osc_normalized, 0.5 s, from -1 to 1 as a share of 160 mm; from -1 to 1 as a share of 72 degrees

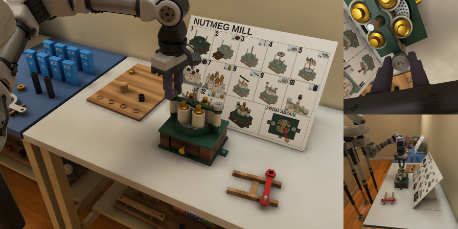R 600 -294 153, 0 0 -100, -93 37 0, 27. Base. Camera -114 -543 645, 75 27 -60, 33 -95 -1

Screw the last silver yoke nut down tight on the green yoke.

[0.000, 0.000, 0.000, 0.000, -0.001, -0.783, 1.00, 0.000, 0.000, 0.000]
